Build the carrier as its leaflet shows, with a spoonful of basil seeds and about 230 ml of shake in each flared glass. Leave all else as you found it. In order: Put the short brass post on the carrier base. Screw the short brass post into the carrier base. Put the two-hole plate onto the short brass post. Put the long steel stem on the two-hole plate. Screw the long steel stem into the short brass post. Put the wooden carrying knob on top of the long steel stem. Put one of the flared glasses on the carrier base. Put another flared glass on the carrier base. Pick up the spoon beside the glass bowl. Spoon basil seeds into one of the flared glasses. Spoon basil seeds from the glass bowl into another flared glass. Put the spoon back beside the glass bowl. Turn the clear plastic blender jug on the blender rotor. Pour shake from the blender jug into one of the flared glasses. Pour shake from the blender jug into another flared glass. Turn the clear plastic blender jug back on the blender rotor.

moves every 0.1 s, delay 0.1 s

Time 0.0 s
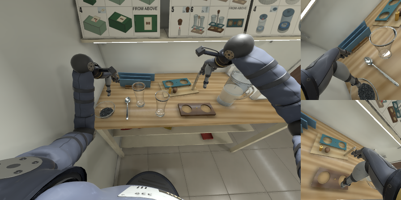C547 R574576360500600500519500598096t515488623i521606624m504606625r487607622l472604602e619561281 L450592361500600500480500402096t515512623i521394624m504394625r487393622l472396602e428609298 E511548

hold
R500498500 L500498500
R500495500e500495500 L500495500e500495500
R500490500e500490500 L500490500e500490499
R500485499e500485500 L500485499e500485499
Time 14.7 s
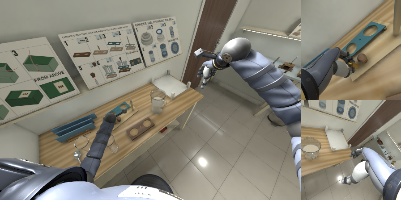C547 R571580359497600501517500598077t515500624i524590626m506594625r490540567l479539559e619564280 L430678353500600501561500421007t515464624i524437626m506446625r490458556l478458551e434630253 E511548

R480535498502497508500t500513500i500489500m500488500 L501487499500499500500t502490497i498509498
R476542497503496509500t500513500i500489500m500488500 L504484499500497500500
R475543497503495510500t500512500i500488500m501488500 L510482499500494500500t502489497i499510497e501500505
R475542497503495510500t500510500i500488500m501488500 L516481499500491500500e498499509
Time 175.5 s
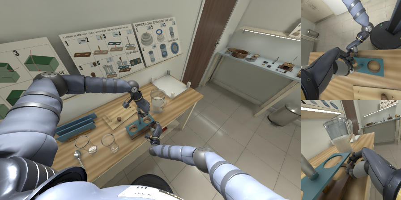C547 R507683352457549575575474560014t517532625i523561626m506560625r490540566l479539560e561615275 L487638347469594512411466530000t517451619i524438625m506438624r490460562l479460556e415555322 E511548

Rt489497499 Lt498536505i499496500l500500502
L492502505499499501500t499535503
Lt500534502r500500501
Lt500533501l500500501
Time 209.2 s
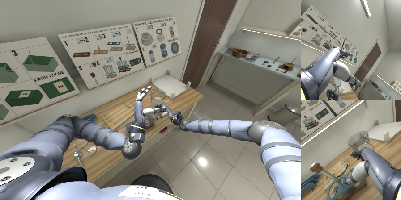C547 R517641353408537514515500599089t515495624i521599625m504598625r488599622l473595607e609579285 L508581324573499568563538432096t515510624i521397625m504396625r488395621l472397603e414600300 E511548

R539487492 L476528487491488488500e498536458
R543491491e527484481 L477530492489488488500e496533454
R546493490e525482481 L478533498489488489500e495527452
R546493491 L479537503488489489500e494523450
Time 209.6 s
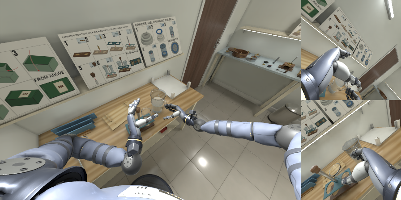C547 R536637350408537514515500599089t515495624i521599625m504598625r488599622l473595607e621572277 L497594321560499580579516441096t515510624i521397625m504396625r488395621l472397603e413614281 E511548

R538495492 L480540507487490490500e495516458
R528496494 L480542509486491491500
R518498497 L480543509486491492500
R510499499 L479543508486490494500
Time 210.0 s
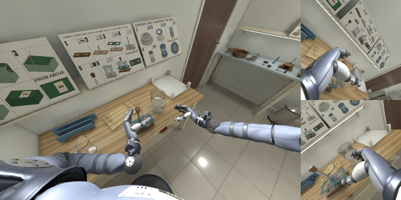C547 R549635347408537514515500599089t515495624i521599625m504598625r488599622l473595607e626566272 L488612325549507587587493452096t515510624i521397625m504396625r488395621l472397603e410618268 E511548

R504500500 L478541505486491496500
L477539501487491497500
L474538497488489498500e495502479
L471537494489488499500e497503474
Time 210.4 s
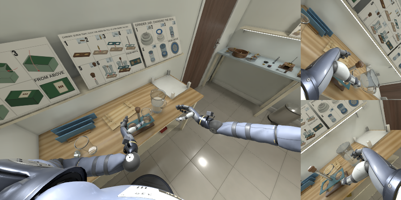C547 R550635347408537514515500599089t515495624i521599625m504598625r488599622l473595607e627566271 L477630326536522591593480468096t515510624i521397625m504396625r488395621l472397603e408618260 E511548

L468536490490486500500e498504468
L465533487491485501500e501505463
L462528485493484502500e502504462
L461523483495483503500e506503459
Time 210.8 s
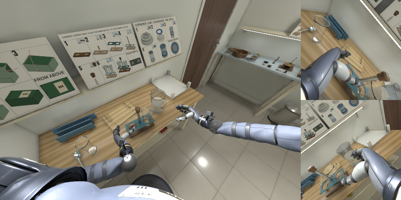C547 R550635347408537514515500599089t515495624i521599625m504598625r488599622l473595607e627566271 L461645321516534593597478491096t515510624i521397625m504396625r488395621l472397603e407619245 E511548

L460517480496481504500e511502454
L460514478497481504500e516502451
L460511477499481505500e520500451
L460508475499481505500e523499455
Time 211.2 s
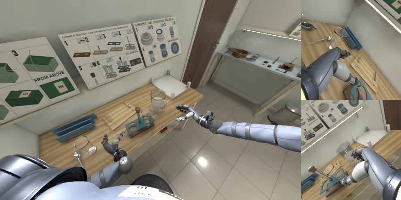C547 R550635347408537514515500599089t515495624i521599625m504598625r488599622l473595607e627566271 L443652312489538592597484519096t515510624i521397625m504396625r488395621l472397603e413620225 E511548

L462505474499482505500e523497460
L464503474499483506500e521496466
R500499500 L464501472500482506500e523494469
L464499470500482507500e517493475
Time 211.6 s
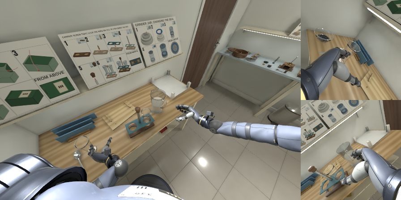C547 R550635347408537514515500599089t515495624i521599625m504598625r488599622l473595607e627566271 L426653300462537585590492544096t515510624i521397625m504396625r488395621l472397603e422618209 E511548

L468499472499485506500
L474499478499488505500
L482500485500491503500
L489500492500494502500
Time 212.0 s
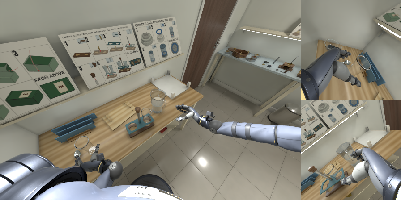C547 R550635347408537514515500599089t515495624i521599625m504598625r488599622l473595607e627566271 L414653289445535576581499559096t515510624i521397625m504396625r488395621l472397603e424615204 E511548

L495499497
hold
hold
hold
hold
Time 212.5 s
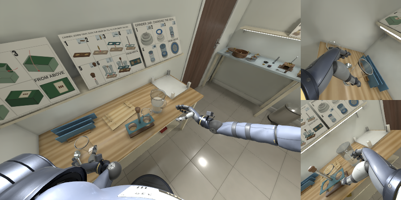C547 R550635347408537514515500599089t515495624i521599625m504598625r488599622l473595607e627566271 L412653288442534574579500561096t515510624i521397625m504396625r488395621l472397603e424615204 E511548

L496503506
L492506512t500496501i500502500m500505500r500504500l500503502e503506506
L487509518t500494501i500501500m500502500r500505500e503508510
L484510522t500487503i500504501m500503501e499508515
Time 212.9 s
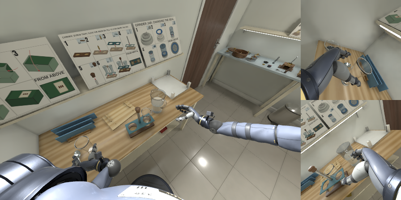C547 R550635347408537514515500599089t515495624i521599625m504598625r488599622l473595607e627566271 L408656294442534574579500561090t515505625i521402627m504398625r488399621l472400604e425617206 E511548

L483509522t500499500i500498499m500501500e495507518
L485509519t500493501i500498499m500504500
L489507514t500487501i500502500m500506500
L494504508t500504499i500495498m500501500
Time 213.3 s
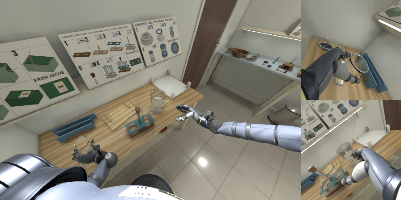C547 R550635347408537514515500599089t515495624i521599625m504598625r488599622l473595607e627566271 L403659301442534574579500561078t515497626i520406627m504402625r488400621l472400605e423620213 E511548

L497501503t500502499m500501500
Lt500512498i501492498m500497500
Lt500506499i501493498
Lt500500499i500496498m500504500r500505500l500502501
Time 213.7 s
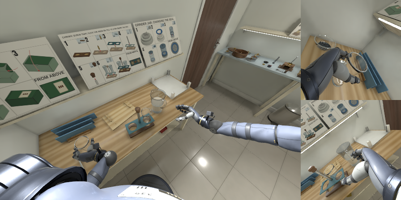C547 R550635347408537514515500599089t515495624i521599625m504598625r488599622l473595607e627566271 L402659302442534574579500561087t515504625i521403627m504401625r488400621l472400605e423620213 E511548

Li500497499m500505500
Lr500505500l500502501
Lt500496500m500505500r500505500l500502501
Lt500495500m500505500r500505500l500502501
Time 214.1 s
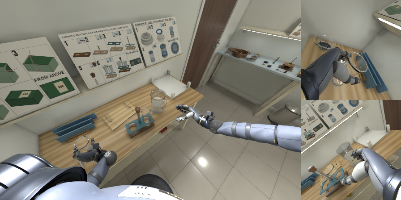C547 R550635347408537514515500599089t515495624i521599625m504598625r488599622l473595607e627566271 L402659302443534574579500561080t515500624i521404627m504406625r488406621l472402606e423620213 E511548

Lt500495500m500505500r500505500l500503501
Lt500495500i500492498m500505500r500505500l501504502
Lt500495500m500505500r500505500
Lt500495500m500505500r500505500l500506502
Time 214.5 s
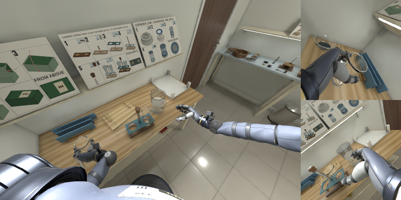C547 R550635347408537514515500599089t515495624i521599625m504598625r488599622l473595607e627566271 L402659302443534574579500561073t515494624i521399626m504413625r488412621l472406608e423620213 E511548

Lt500496500m500505500r500505500l500509502
Lt500501500m500505500r500505500l500508501
Lm500505500r500505500l500506500
Lt500492500i500503501m500501500r500494500l500495499
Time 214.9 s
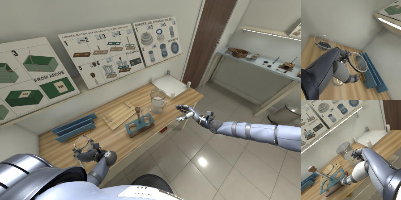C547 R550635347408537514515500599089t515495624i521599625m504598625r488599622l473595607e627566271 L402659302442534574579500561072t515494624i521397625m504418626r488419621l472417609e423620213 E511548

Lt501482499i500508502m500502499
Lt501475498i500511503m500504499
Lt501480498m500507499
Lt500484498i500507501m500514498r500502500l500502501
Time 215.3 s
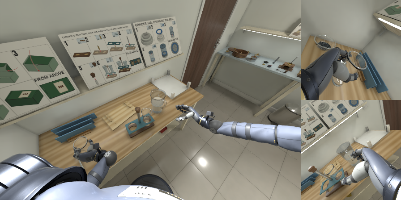C547 R550635347408537514515500599089t515495624i521599625m504598625r488599622l473595607e627566271 L402659302443534574579500561062t516485625i521404627m504413626r488411621l472410608e423620213 E511548

Lt499484497i500508501m501516497
hold
Lt499483497i500503500
L500497500
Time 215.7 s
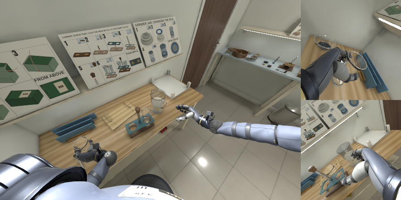C547 R550635347408537514515500599089t515495624i521599625m504598625r488599622l473595607e627566271 L402659302443534574579500561060t516486624i521409628m504414625r488413621l472412609e423620213 E511548

L501492500
L504486502500502500500
L510482505500504500500
L519480510500507500500
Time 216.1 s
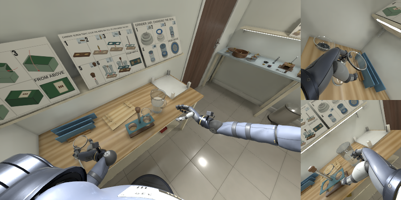C547 R550635347408537514515500599089t515495624i521599625m504598625r488599622l473595607e627566271 L404654303445535576581500559060t515486624i521409627m504414625r488413621l472412609e423620212 E511548

L527480514501511501500t501482497i500500501
L535483519501514501500e496502507
L540486522500516500500e497503511
L542487523500517500500e499504512
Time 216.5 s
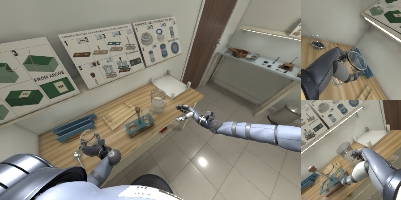C547 R550635347408537514515500599089t515495624i521599625m504598625r488599622l473595607e627566271 L419647311460535585591500542061t515486624i521406628m504414625r488413621l472412609e422620215 E511548

L542487523500518500500t501482498i500504500m501514498e500505512
L542487524500518500500e500506514
L543487524501517500500e501506516
L543487524501517500500
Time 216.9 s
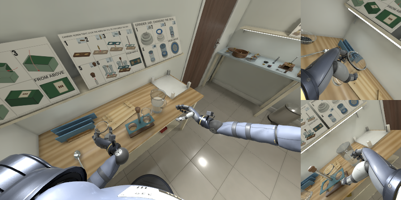C547 R550635347408537514515500599089t515495624i521599625m504598625r488599622l473595607e627566271 L438642322483534592598500518060t515486624i521409627m504414626r488413621l472412609e422623222 E511548

L542487523500517500500
L541488523500517500500
L539490522500516500500
L535494520500512500500
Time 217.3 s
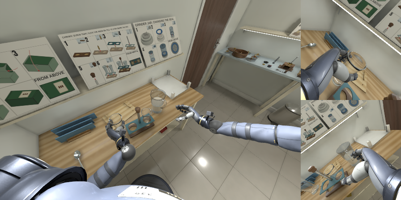C547 R550635347408537514515500599089t515495624i521599625m504598625r488599622l473595607e627566271 L457637333506534594600500494060t515486624i521409627m504414626r488413621l472412609e424626229 E511548

L531497518500508500500
L525500514500505500500
L518502510
L511502505500501500500e506503509
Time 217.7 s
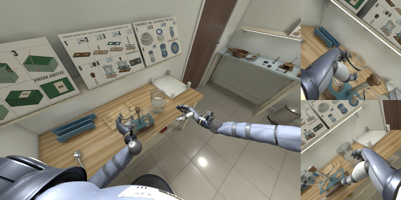C547 R550635347408537514515500599089t515495624i521599625m504598625r488599622l473595607e627566271 L468637339513534593599500486060t515486624i521409627m504413626r488413621l472412609e431629235 E511548

L505501503
L501500501
hold
hold
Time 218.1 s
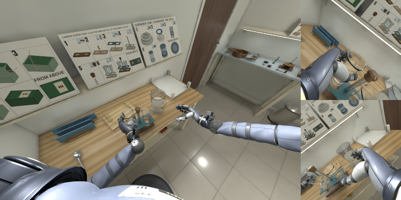C547 R550635347408537514515500599089t515495624i521599625m504598625r488599622l473595607e627566271 L470637340514534593599500485060t515486624i521409627m504413626r488413621l472412609e431629237 E511548

hold
hold
L501502499
L502504499499500500500
L503507500
